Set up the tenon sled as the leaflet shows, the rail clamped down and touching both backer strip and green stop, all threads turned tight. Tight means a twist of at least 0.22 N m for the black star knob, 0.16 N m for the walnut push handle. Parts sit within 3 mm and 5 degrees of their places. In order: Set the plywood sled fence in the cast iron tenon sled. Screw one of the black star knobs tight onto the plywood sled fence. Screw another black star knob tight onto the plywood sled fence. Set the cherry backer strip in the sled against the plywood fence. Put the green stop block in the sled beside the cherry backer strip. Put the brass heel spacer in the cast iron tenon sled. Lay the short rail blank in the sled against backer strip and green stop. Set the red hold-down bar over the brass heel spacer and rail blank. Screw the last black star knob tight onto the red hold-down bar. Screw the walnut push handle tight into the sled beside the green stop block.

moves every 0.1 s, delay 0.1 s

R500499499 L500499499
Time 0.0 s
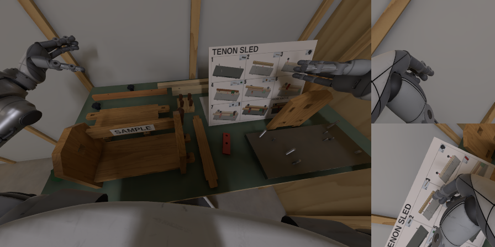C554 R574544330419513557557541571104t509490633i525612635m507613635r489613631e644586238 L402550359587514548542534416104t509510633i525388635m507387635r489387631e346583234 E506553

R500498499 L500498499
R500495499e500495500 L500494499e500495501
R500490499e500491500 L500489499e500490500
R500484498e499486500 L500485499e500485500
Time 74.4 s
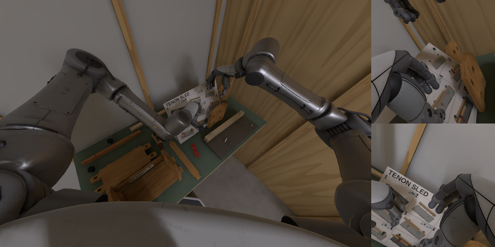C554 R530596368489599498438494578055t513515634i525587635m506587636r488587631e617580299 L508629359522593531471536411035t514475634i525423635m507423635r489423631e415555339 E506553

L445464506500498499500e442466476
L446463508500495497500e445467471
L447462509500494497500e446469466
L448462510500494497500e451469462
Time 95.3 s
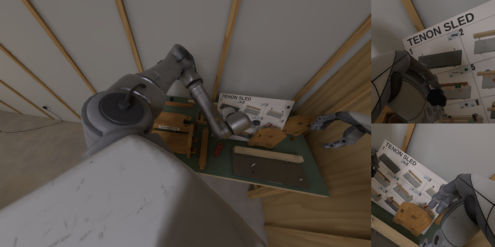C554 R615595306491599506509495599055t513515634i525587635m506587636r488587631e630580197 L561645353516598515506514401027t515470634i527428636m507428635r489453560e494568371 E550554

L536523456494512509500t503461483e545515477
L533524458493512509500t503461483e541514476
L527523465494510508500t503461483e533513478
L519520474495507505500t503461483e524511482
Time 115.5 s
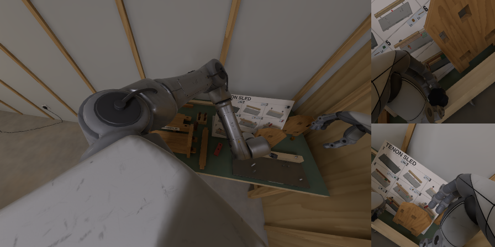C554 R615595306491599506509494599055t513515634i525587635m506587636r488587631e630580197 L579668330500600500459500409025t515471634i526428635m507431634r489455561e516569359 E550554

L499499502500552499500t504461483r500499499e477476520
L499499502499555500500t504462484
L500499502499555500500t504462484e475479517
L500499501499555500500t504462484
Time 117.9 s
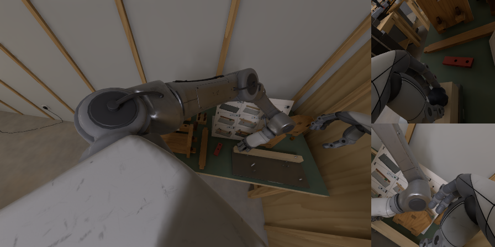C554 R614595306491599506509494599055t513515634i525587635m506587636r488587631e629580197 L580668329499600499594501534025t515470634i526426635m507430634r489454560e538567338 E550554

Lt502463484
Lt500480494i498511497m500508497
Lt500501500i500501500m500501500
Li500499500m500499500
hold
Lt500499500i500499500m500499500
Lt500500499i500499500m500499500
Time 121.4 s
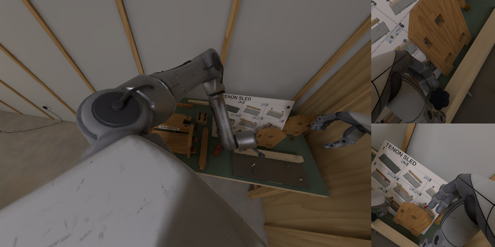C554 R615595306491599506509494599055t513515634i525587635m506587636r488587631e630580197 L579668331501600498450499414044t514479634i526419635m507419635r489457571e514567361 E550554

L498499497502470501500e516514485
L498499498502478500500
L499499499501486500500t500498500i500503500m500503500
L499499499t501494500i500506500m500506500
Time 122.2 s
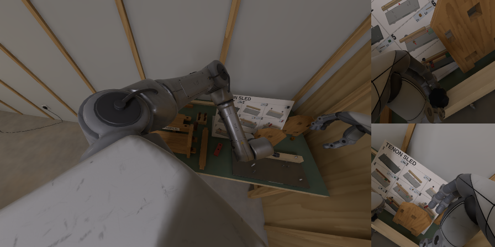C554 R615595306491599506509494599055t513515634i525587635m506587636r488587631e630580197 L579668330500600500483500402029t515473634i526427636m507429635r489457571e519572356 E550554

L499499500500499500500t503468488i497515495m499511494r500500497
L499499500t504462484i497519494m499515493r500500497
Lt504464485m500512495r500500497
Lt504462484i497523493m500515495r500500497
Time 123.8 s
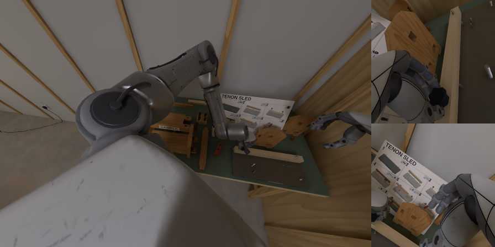C554 R615595306491599506509494599055t513515634i525587635m506587636r488587631e630580197 L580668331500600500401500483024t515470634i526427635m506432634r489453560e505558368 E550554

L500499500499556500500t502466486
L499499500499555500500t503465485i497521493
L499499500500555500500t502465485
L499500500500555500500t502465485m501512495
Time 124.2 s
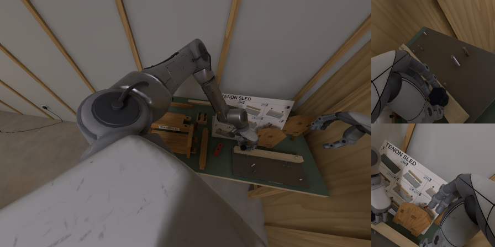C554 R615595306491599506509494599055t513515634i525587635m506587636r488587631e630580196 L580668331500600501420500560024t515469633i525426636m505431634r489453560e500561369 E550554

L499500499499555501500t502464484i498524492m501513494
L499500499500555501500t502464484m500514494
L498500499500555501500t502464484
L497500498500555501500t502464484
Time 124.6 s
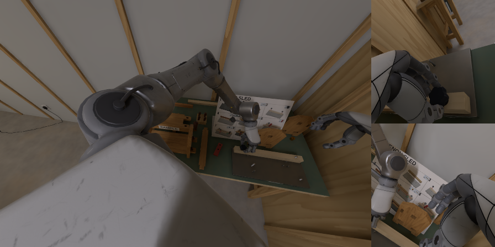C554 R614595306491599506509494599055t513515634i525587635m506587636r488587631e629580196 L581668330501600500478500598024t515469633i527426636m506431634r489453560e508566365 E550554

L497500499501554501500t502464485
L496500499502554500500t502464485
L496500499502555500500t502465485
L496500500501549501500t502465485m500513495
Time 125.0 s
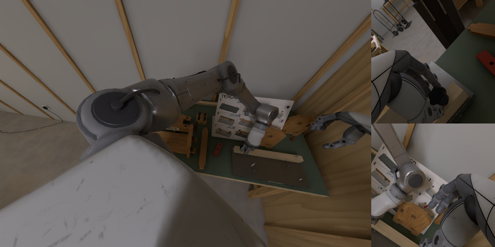C554 R614595306491599506509494599055t513515634i525587635m506587636r488587631e629580197 L580668330501600499555500583024t515469633i527426636m506431634r489453560e526569351 E550554

L496499501501540501500t501465485i496523492
L496499502502530500500t501465486
L496499502502522500500t501466486i496522492m501512495
L496499502501513500500t501466486
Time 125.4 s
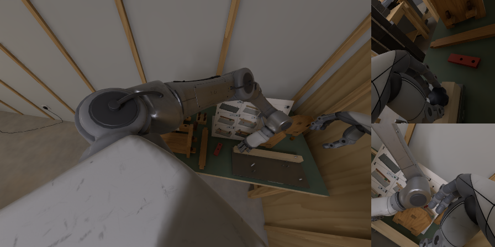C554 R614595306491599506509494599055t513515634i525587635m506587636r488587631e629580197 L580668329500600499592500539024t515470634i527427635m506432634r489453560e537568340 E550554

L497499503501506500500t501466486i496521493
Lt501466486m500511495
Lt501466486
Lt501466486
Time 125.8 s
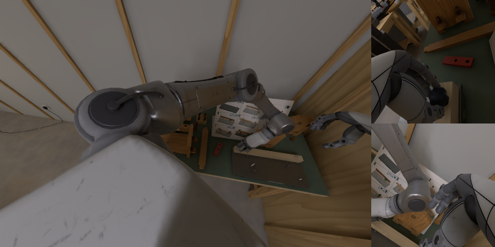C554 R614595306491599506509494599055t513515634i525587635m506587636r488587631e629580197 L580668329500600500594500534025t515470634i526426635m507431634r489453560e538568339 E550554

Lt500482495i498511497m500506498
Lt500501500i500501500m500501500
Li500499500m500499500
hold
Lt500499500i500499500m500499500
L498500502t500500499i500499500m500499500
Lt499504500i500495500m501496500
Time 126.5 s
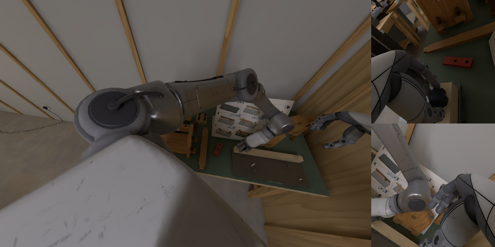C554 R614595306491599506509494599055t513515634i525587635m506587636r488587631e629580197 L580668329500600500594500534030t515473634i526424636m506429634r489453560e538568338 E550554

Lt499508500i500492500m501490501r500502505
Lt499508500i499494500m501489500r500503507
Lt499504500i499498500m500492500r500503507
Lt500500501i500502500m500499500r500501506
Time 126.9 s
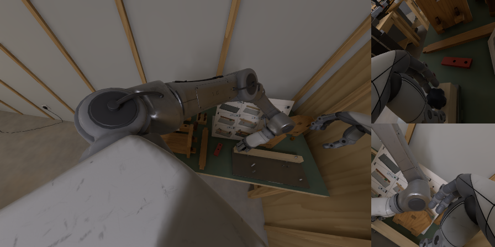C554 R614595306491599506509494599055t513515634i525587635m506587636r488587631e630580197 L580669330500600500594500534046t514480634i526417636m507418635r489456566e538568338 E550554

Li500502500
L499499499500493500500t500499500r500500503
L499499500500481500500
L498499501500468500500
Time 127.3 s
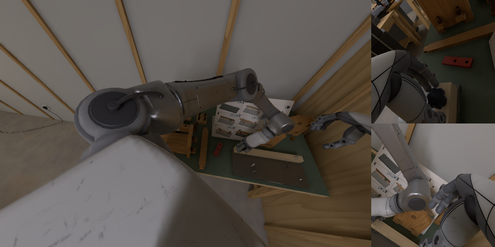C554 R614595306491599506509494599055t513515634i525587635m506587636r488587631e629580197 L580668329500600500591500541044t514479634i526419636m507419635r489457571e537569340 E550554

L498499502500456499500
L498499502500448499500e469503532
L498499502499445499500
L498499501499445499500
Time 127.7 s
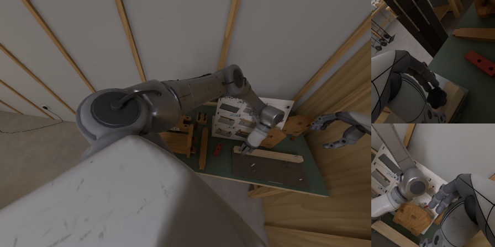C554 R614595306491599506509494599055t513515634i525587635m506587636r488587631e629580196 L580668330499600501546499589044t514479634i526419636m507419635r489457571e524569353 E550554

L498499502499445499500
L498498502499445499500e458493530
L498498501499445498500
L497498501500445498500
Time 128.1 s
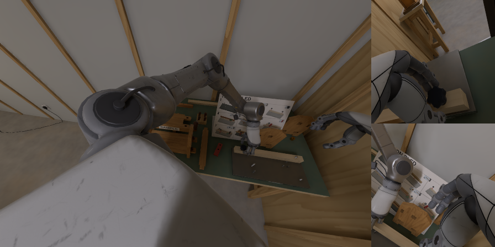C554 R614595306491599506509494599055t513515634i525587635m506587636r488587631e630580196 L580669331498600501468499595044t514479634i526419636m507419635r489457571e507565365 E550554

L497498500500445498500
L497498499500445498500
L498498499500445499500
L498499499500445499500
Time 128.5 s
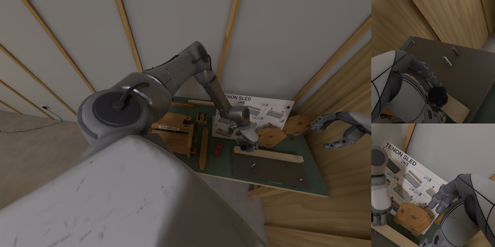C554 R615595306491599506509494599055t513515634i525587635m506587636r488587631e630580196 L580668331499600500409499542044t514479634i526419636m507419635r489457571e502558369 E550554

L498499499500446499500
L497499498501446499500e514511492
L495500498502445500500
L495500497502445501500
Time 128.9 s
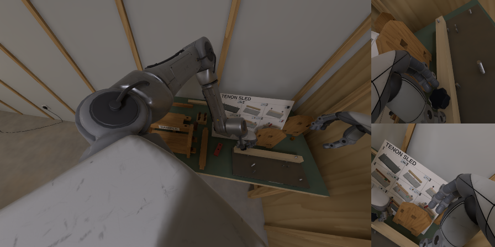C554 R615595306491599506509494599055t513515634i525587635m506587636r488587631e630580197 L580668331500600498407500464044t514479634i526419636m507419635r489457571e507560367 E550554

L496500497502446501500e526526480
L497499497502451501500e526523479
L498499497502460501500
L499499497502470501500e517515484
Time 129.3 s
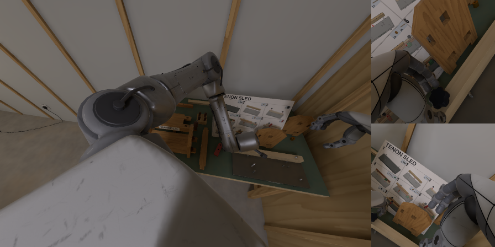C554 R615595306491599506509494599055t513515634i525587635m506587636r488587631e630580197 L579668331501600498456499410044t514479634i526419636m507419635r489457571e515570360 E550554

L499499498502478501500
L499499499501486500500t500497500i500504500m500503500
Lt501494500i500508500m500506500
Lt501491500i500510500m500509500
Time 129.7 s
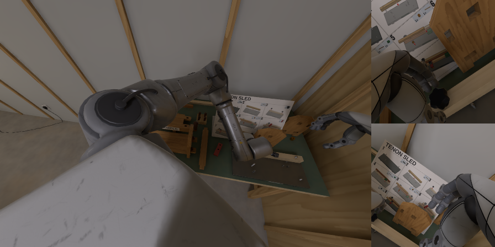C554 R615595306491599506509494599055t513515634i525587635m506587636r488587631e630580197 L578668330500600499483499401041t514478634i526421636m507420635r489457571e517573357 E550554

Lt502489500i500511500m500511500
Lt500499500i500502499m500501500
L499499499t501487496i499508497m499503498r500500498
Lt503471489i497516494m499508495r500500497
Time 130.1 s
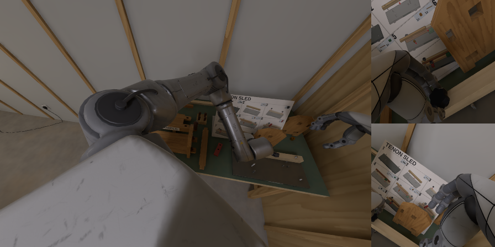C554 R615595306491599506509494599055t513515634i525587635m506587636r488587631e630580197 L579668330500600500483500401030t515473635i526426636m507429635r489457571e518573357 E550554

Lt504462484i497522493m499515493r500500497
Lt504464485i497522493r500500497
Lt504462484i496525492m500513495r500500497
Lt504462484r500500497
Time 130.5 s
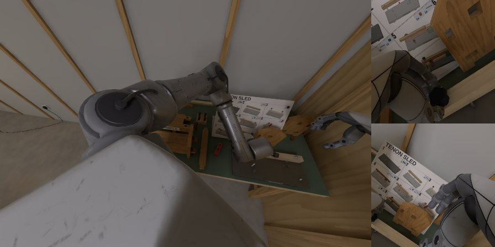C554 R615595306491599506509494599055t513515634i525587635m506587636r488587631e630580197 L578669330500600500483500401024t515470633i527426635m506432633r489457568e518573357 E550554

Lt504463484i496526491r500500497
Lt504462484r500499497
L499499500500507500500t504462483r500499497
L500499501500520500500t504462483r500499497e494489508
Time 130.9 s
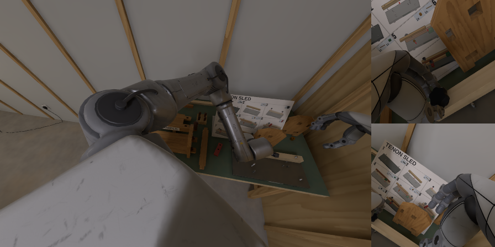C554 R615595306491599506509494599055t513515634i525587635m506587636r488587631e630580197 L578669330500600500482500402024t515470634i526427636m507433633r489456563e517573357 E550554

L500499502500533500500t503465485i496524492m499511495r500499498
L500499502500543500500t502471490i497520494m499508497r500499498e483479517
L500499502500549500500t503467487i497522492m499510496r500498499
L500499502500552500500t503464485i497524492m500511496e477477518
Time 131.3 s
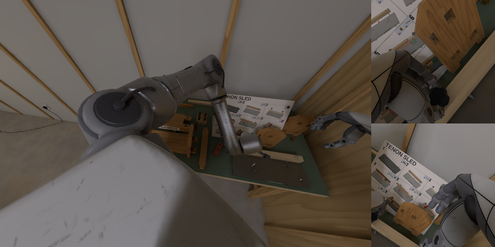C554 R615595306491599506509494599055t513515634i525587635m506587636r488587631e630580197 L579668331500600500443500418024t515470634i526427636m506433633r489455561e513567362 E550554

L500499502499552500500t504462484i496525491m500512495
L500499501499551500500t504462483e479484513
L500499501499551500500t504462483
L500499500499551500500t503462484
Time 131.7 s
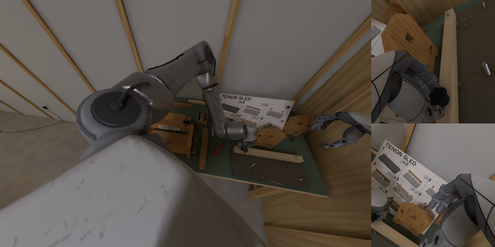C554 R615595306491599506509494599055t513515634i525587635m506587636r488587631e630580196 L580669331500600500402500479024t515470633i525427636m506433633r489453560e504559368 E550554

L500499500499551500500t503462484i497526491
L500499500499551500500t503462484
L499499499499551500500t503462484
L499499499500551500500t503463484
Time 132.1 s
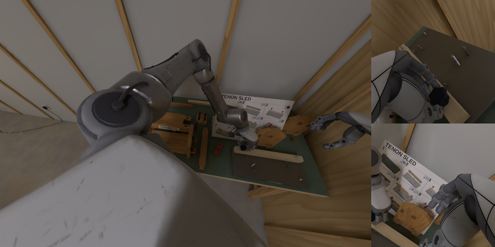C554 R615595306491599506509494599055t513515634i525587635m506587636r488587631e630580196 L580669331500600500419500559024t515469633i525426636m506433633r489453560e501562369 E550554

L499499499500551500500t503463484m500513494
L498499499500549501500t502464484
L498499499500546501500t502464484
L498499499501543501500t502464484
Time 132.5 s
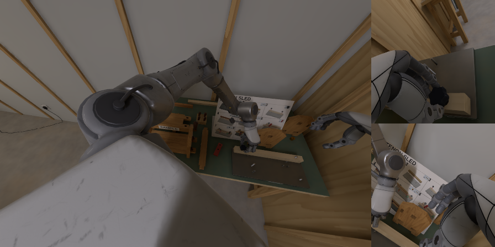C554 R614596306491599506509494599055t513515634i525587635m506587636r488587631e629580197 L581669330501600499479501598024t515469633i525426636m505432634r489453560e513566362 E550554

L497499499501540501500t502464484
L497499499501536500500t502464484
L496499500501533500500t501464484
L496499500501529501500t501464484
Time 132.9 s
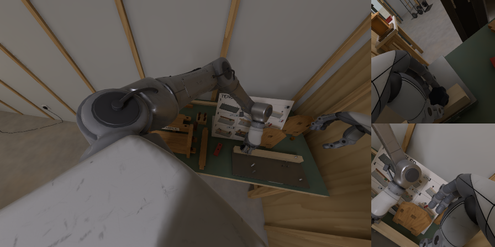C554 R614596306491599506509494599055t513515634i525587635m506587636r488587631e629580197 L581669330501600499534501594023t515469633i524425636m505433633r489453560e525569352 E550554

L496499500501526501500t501464484i498528490
L496499500501522500500t501464484
L496499501501516500500t501464484
Lt500464485m501511495
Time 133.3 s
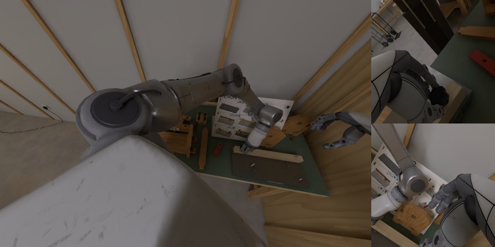C554 R614596306491599506509494599055t513515634i525587635m506587636r488587631e629580197 L581669329500600499563501578023t515469633i524425636m505434633r489453560e531570346 E550554

Lt500464485
Lt500464485
Lt500464485
Lt499481494i500515496m501506497
Lt500500499i500501500m500501500
Lt500501500i500499500m500499500
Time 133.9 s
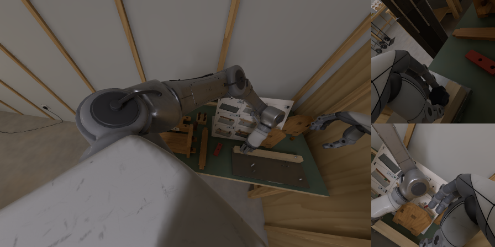C554 R614596306491599506509494599055t513515634i525587635m506587636r488587631e629580197 L581669329500600499565501576024t515469633i524425636m505434633r489453560e531570346 E550554

hold
Lt500499500i500499500m500498500
L496499502t500500499
Lt499504499i500496499m500494500
Lt499509500i501493499m501488501r500502505
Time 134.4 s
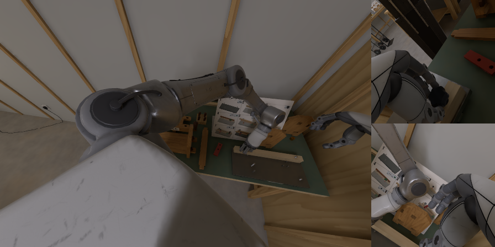C554 R614596306491599506509494599055t513515634i525587635m506587636r488587631e629580197 L581669329500600500566501575028t515472633i524423636m504432634r489453560e531569346 E550554

Li501495499m503485501r500503507
Lt499504501i501498500m503489501r500503507
Li501502500m502497501r500501506
Lm500502501r500500504
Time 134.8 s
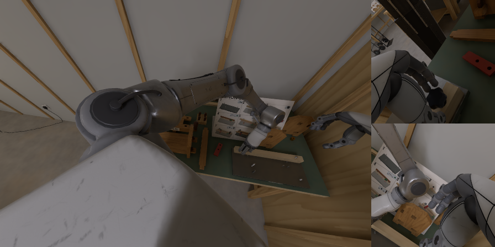C554 R614595306491599506509494599055t513515634i525587635m506587636r488587631e630580196 L580669330500600500566500575046t514480633i525417635m507417635r489456567e532569346 E550554

hold
hold
Lr500500501
L498496499
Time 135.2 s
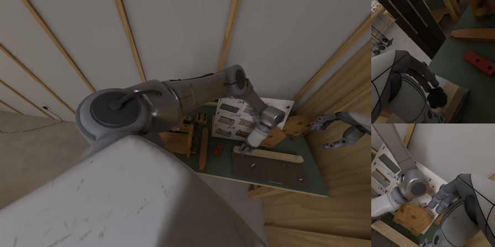C554 R614595306491599506509494599055t513515634i525587635m506587636r488587631e630580197 L580669330500600500566500575044t514479634i525419635m507419636r489456571e532569346 E550554

L498491499
L498482500501500498500
L498471500501500497500
L497461500502500494500
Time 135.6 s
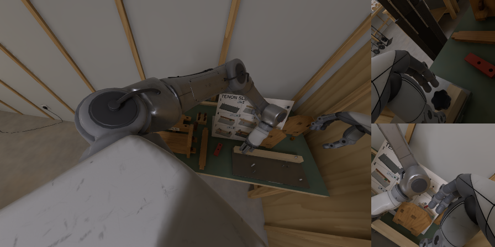C554 R614596306491599506509494599055t513515634i525587635m506587636r488587631e629580196 L580661330502600501566498575044t514479634i525419635m507419636r489456571e530562349 E550554

L496453499504500489500
L496446499505500487500
L496441498504500489500
L497440499503500492500
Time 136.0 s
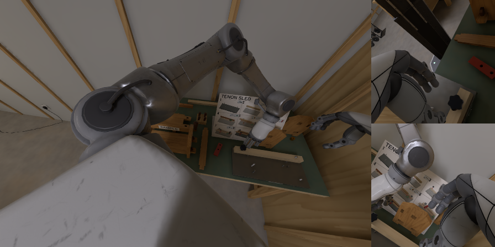C554 R614595306491599506509494599055t513515634i525587635m506587636r488587631e630580196 L580640329519598508565481574044t514479634i525419635m507419636r489456571e521539358 E550554

L498441499502500493500e483455505
L498446499502500494500
L498455499501500496500
L498466500501500497500
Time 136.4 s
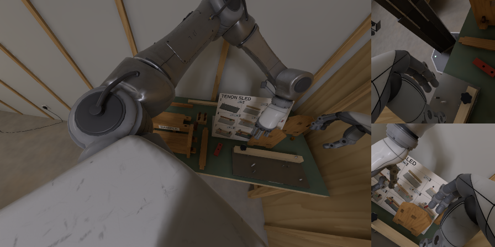C554 R615595306491599506509494599055t513515634i525587635m506587636r488587631e630580197 L580617329528595512562473573044t514479634i525419635m507419636r489456571e513521360 E550554

L498478500
L499488500500500499500
hold
hold
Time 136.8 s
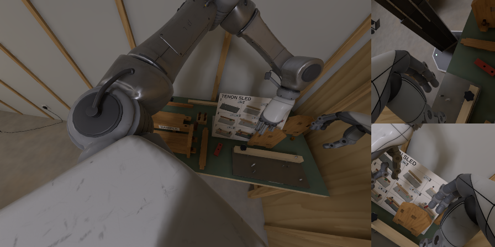C554 R615595306491599506509494599055t513515634i525587635m506587636r488587631e630580197 L580611329530595512562471573044t514479634i525419635m507419636r489456571e511517360 E550554

L499499499
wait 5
B500500501
L498499499 B500501506
B500503514
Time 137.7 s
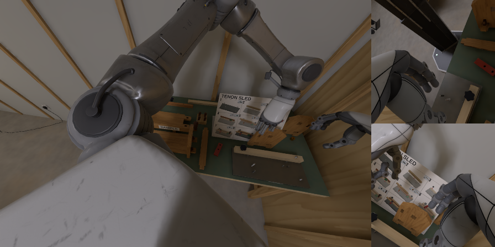C554 R615595306491599506509494599055t513515634i525587635m506587636r488587631e630580197 L580611329530595512562471573044t514479634i525419635m507419636r489456571e511517360 E550554

B500505521
B500507528
B500509536
B500510543
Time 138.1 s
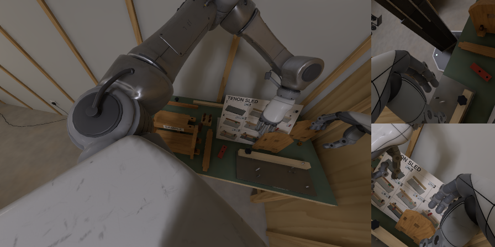C554 R614595306491599507509494599055t513515634i525587635m506587636r488587631e629580200 L580611329530595512562471573044t514479634i525419635m507419636r489456571e508517362 E550554

B500511549
B500513554
B500514560
B500515565
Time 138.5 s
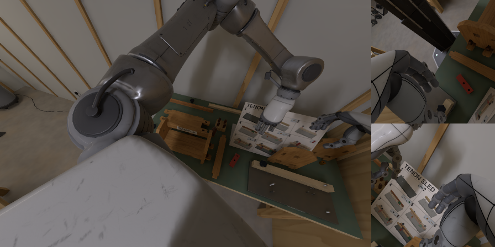C554 R614595306491599506509494599055t513515634i525587635m506587636r488587631e629580201 L580611329530595512562471573044t514479634i525419635m507419636r489456571e507517362 E550554

B500516570
B499518574
B499519578
B500519580
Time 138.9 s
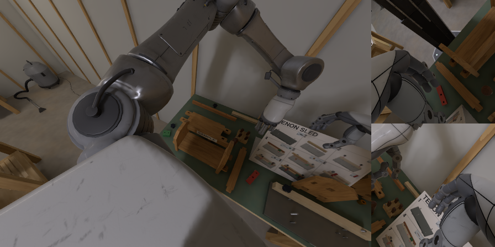C554 R614595306491599506509494599055t513515634i525587635m506587636r488587631e629580197 L580611329530595512562471573044t514479634i525419635m507419636r489456571e510517361 E550554

B500519584
B499520585
B499521586
B499520585
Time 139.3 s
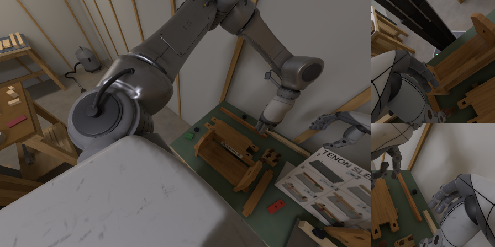C554 R614595306491599506509495599055t513515634i525587635m506587636r488587631e629580202 L580611329530595512562471573044t514479634i525419635m507419636r489456571e505517362 E550554

B499520585
B499520585
B499519583
B499519581
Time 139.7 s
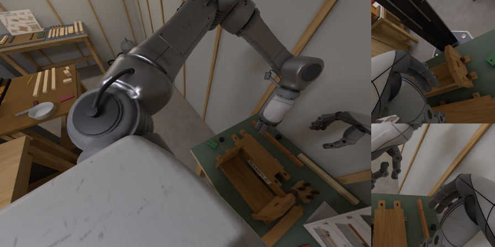C554 R614595306491599506509495599055t513515634i525587635m506587636r488587631e630580196 L580611329530595512562471573044t514479634i525419635m507419636r489456571e511517360 E550554

B500519578
B500517573
B500516570
B499515566
